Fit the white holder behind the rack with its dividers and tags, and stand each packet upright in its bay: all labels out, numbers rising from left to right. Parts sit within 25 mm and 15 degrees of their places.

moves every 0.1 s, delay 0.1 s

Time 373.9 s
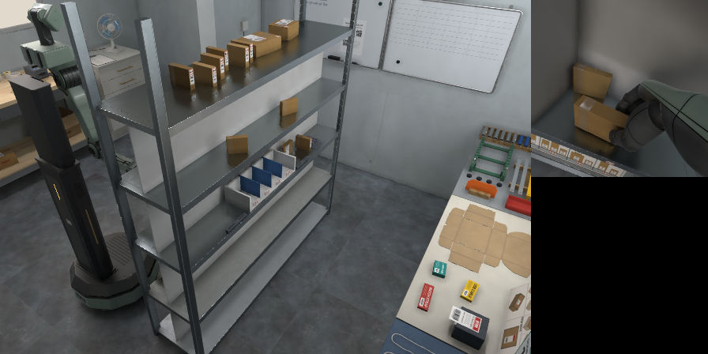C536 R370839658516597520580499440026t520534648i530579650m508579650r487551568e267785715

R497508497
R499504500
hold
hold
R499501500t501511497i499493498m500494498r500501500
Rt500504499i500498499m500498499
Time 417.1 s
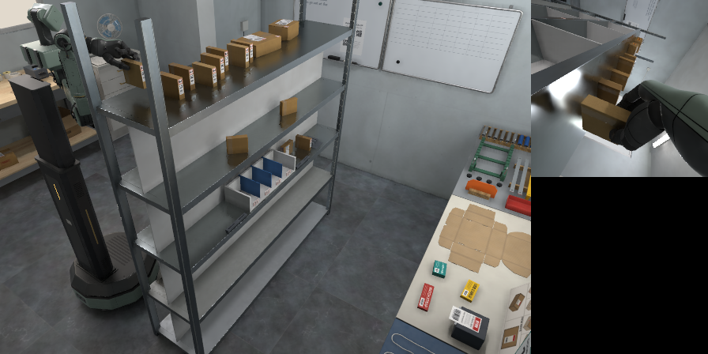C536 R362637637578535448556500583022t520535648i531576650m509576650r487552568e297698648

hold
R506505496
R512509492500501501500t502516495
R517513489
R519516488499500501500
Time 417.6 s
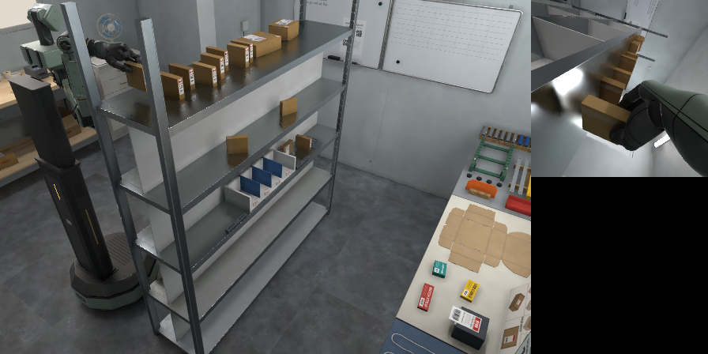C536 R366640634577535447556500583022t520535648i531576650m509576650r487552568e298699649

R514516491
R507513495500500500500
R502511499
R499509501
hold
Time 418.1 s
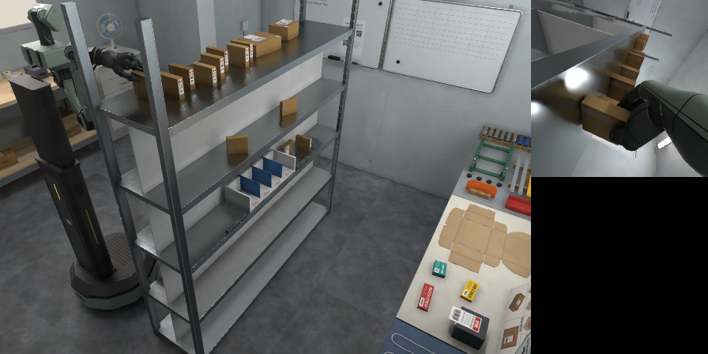C536 R372648631577536447556501583022t520535648i531576650m509576650r487552568e300705651

R500501500
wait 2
R499500500t501512497i499494498m499494498
Rt500504499i500498499m500498499
R499499500t500499500i500501500m501500500
Rm500501500
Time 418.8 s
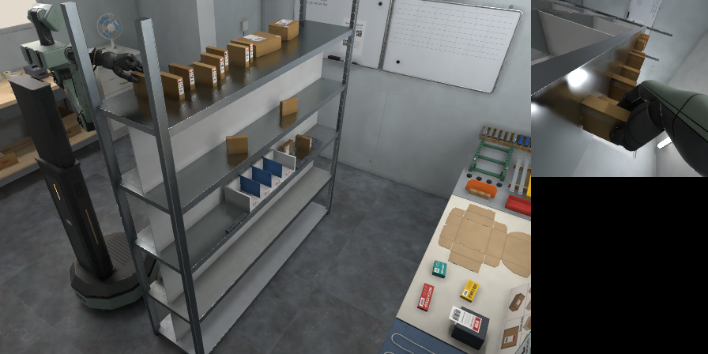C536 R372649631577536447556501583023t520535648i531577650m508577650r487552568e300707651

R499499501i500501500
R498497502t500499500i500501500m500501500
R494489505t500497500i500503500m500503500
R489481508t500493500i500507500m500508500r500498503
R485475510t500491500i500510500m500510500r500497507
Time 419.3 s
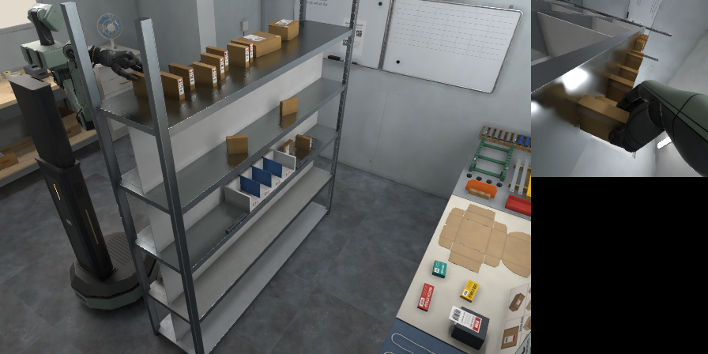C536 R370645632577536447556501583030t520531648i531580650m509580650r487552568e300705651

R484474511r500497508
R489483507r500499507
Rr500500505
R501500499r500500503
hold
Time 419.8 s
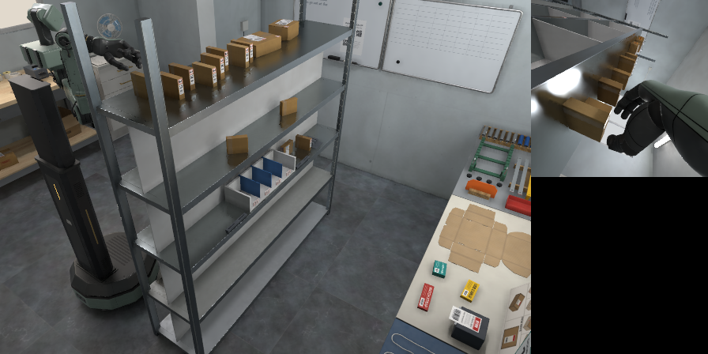C536 R364637636577536447556501583046t520523648i531589650m509589650r487549579e299696649

hold
hold
R498499501
hold
hold
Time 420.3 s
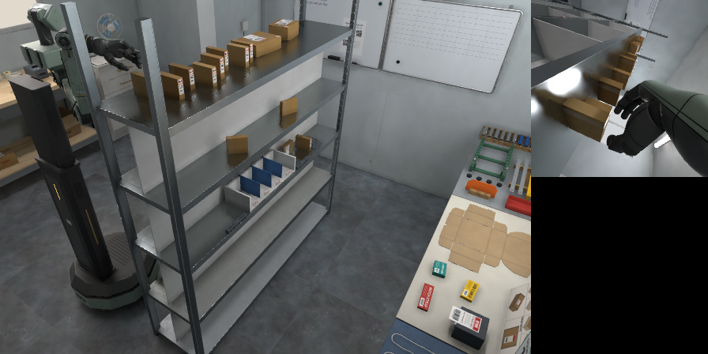C536 R364637636577536447556501583047t520523648i531589650m509589650r487548579e298696649

hold
R495498509498503499500
R492496519495505498500
R504499529493507497500
R520503535493507497500
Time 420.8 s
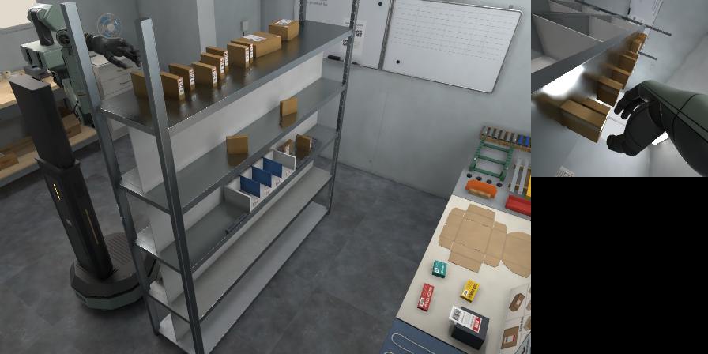C536 R363636640575531442560504580047t520523648i531589650m509589650r487548579e300697650

R534508538493507498500
R542512537494507498500
R541513537494507499500
R534512538493508500500
R527512541493508500500
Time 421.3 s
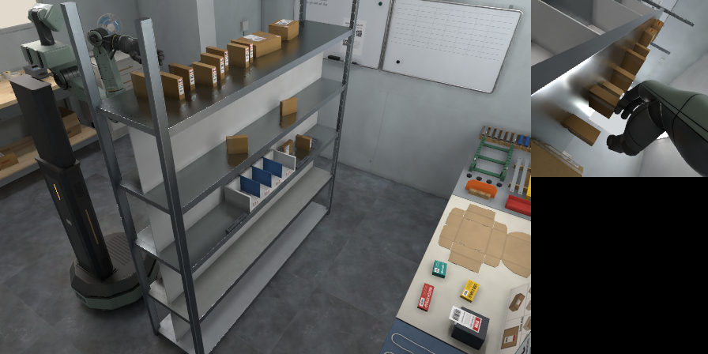C536 R382641659567520429571511570047t520523648i531589650m509589650r487548579e323705673

R520512544493509500500
R515512544492510500500
R508512544492510502500
R499512545493510503500
R493511545493510503500
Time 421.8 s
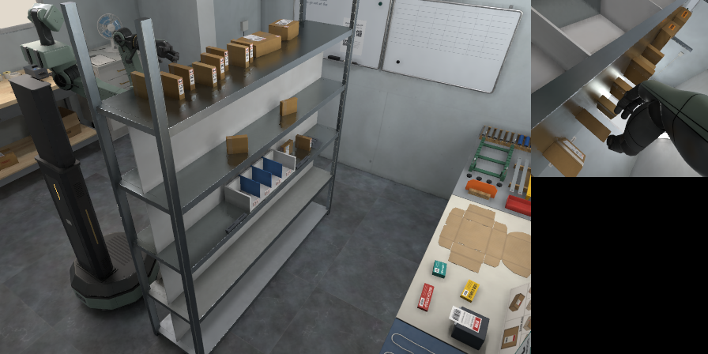C536 R389647682554511416581520555047t520523648i531589650m509589650r487549579e339714709

R486510545493511504500
R480510546494511506500
R475510547495511507500
R470510547495511508500
R465510545496511509500
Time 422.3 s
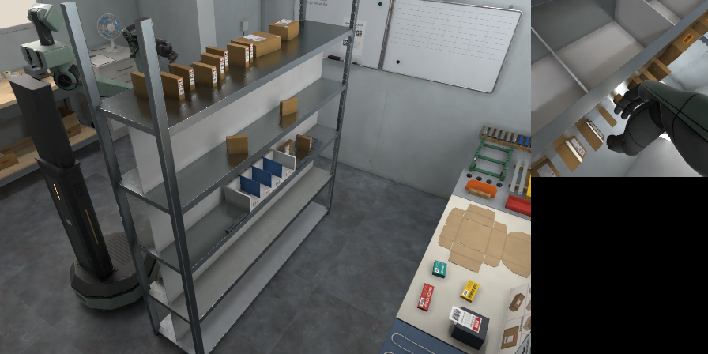C536 R379652707536505407587533536047t520523648i531589650m509589650r487549579e339720747

R460510544496511509500
R456509541497510509500
R454509538497510509500
R452508535498509508500
R451508533498509508500
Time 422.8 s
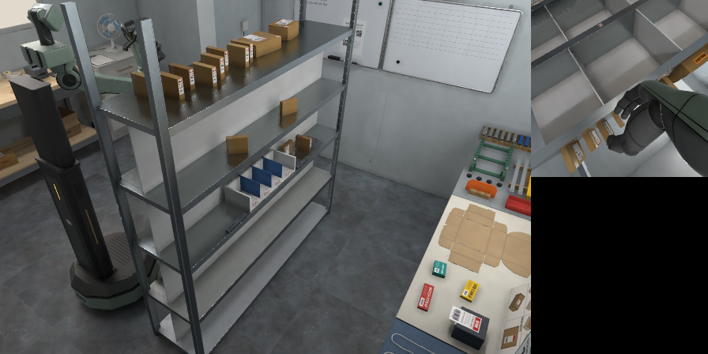C536 R354658729519503402585549518047t520523648i531589650m509589650r487549579e327722781

R449508531498509507500
R449508531498508507500
R450508533498507507500
R453509535498508507500
R462509533497507506500
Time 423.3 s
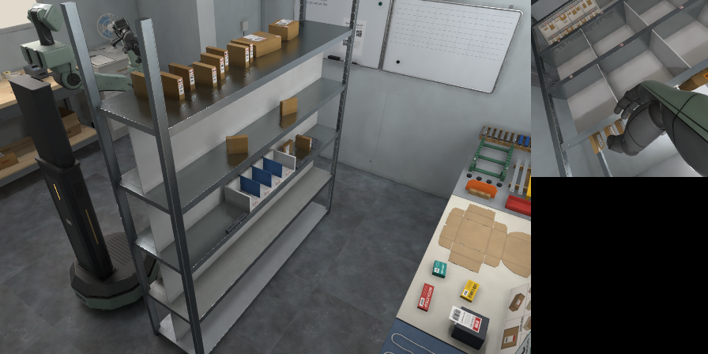C536 R326663747507501400580560506047t520523648i531589650m509589650r487549579e307725805

R475507529498506505500
R486504520499505504500
R496502509
hold
hold
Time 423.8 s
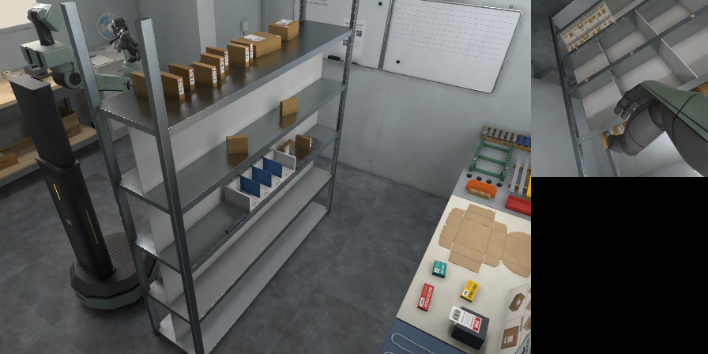C536 R316666758499498400576565498047t520523648i531589650m509589650r487549579e294728813

hold
hold
hold
R501500500
hold
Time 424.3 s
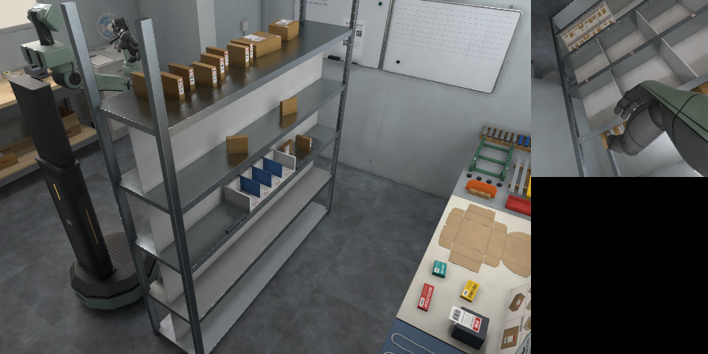C536 R316665758499498400576565498047t520523648i531589650m509589650r487549579e294728813

hold
hold
hold
Rt500478501i497493501m497512501r500498494
Rt502481502i498485497m497515502
Rt502482501i499485497m498515502r500498494
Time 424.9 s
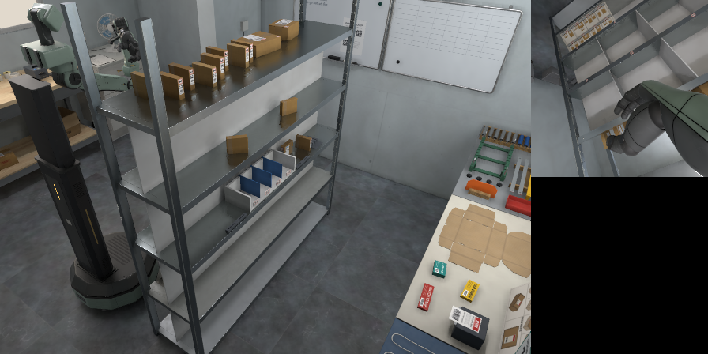C536 R316665758499498400576565498053t520518649i530588650m508592650r487548578e295728813

Rt500485499i500485496m499516501r500498496
Rt499485498i499486495m500516500
Rt499486497i499486494m500516499
Ri499487494m500516498
Ri498487493m500516497
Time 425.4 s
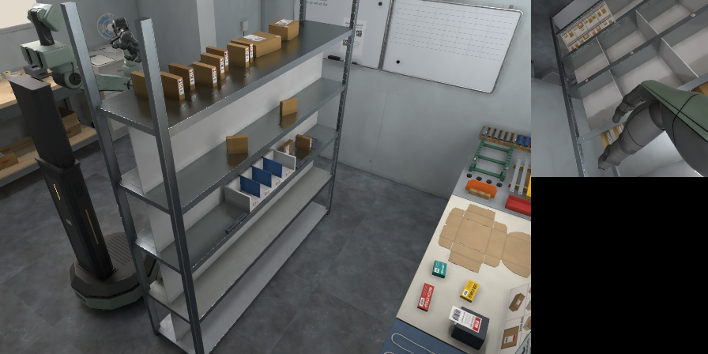C536 R316666758499498400576565498083t520488648i528562643m506620652r487545571e295728813

Ri498488492m500515496
Ri499488492
Ri499491493
Ri499494494
Ri499497496
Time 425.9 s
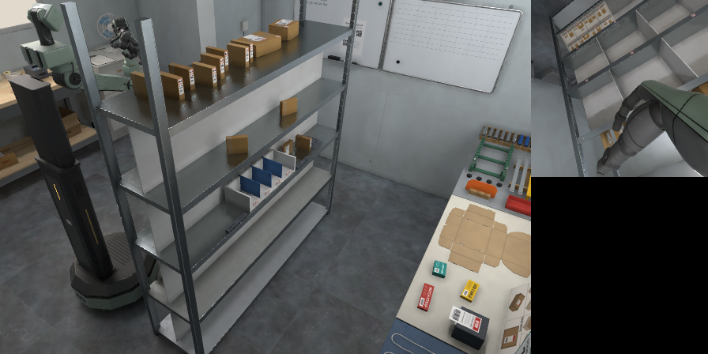C536 R316666758499498400576565498087t520485647i526542631m506640647r487545571e295728813

Ri500498496 B498500502
Ri500499496 B494500506
Ri500499496 B490500511
Ri500499496 B486500515
Ri500499496 B482500519
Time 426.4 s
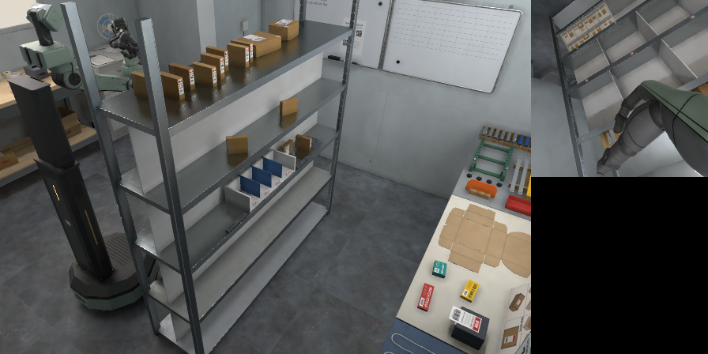C536 R314666757501498400576565499085t520485647i525538624m506640647r487545571e292728812

Ri500499496 B478500523
Ri500499496 B474499527
Ri500499496 B470499531
Ri500499496 B467499533
Ri500499496 B463499537
